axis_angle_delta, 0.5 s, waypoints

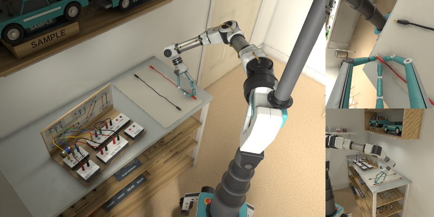R 293 -510 832, -55 41 -73, 58 -44 -69, 20, tips 0 -17 200, 14 9 199, -14 8 199. Base. Camera 284 821 2107, 9 -67 -73, -98 -19 4

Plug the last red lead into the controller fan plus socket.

position: -1.0 0.7 -1.4; rotation: 0.10 -0.03 -0.99 0.5; gripper: 2.1; thumb: 0.0 0.0 0.0; index: 0.1 0.0 0.0; middle: 0.0 0.0 0.0
base: 0.0 0.0 0.0
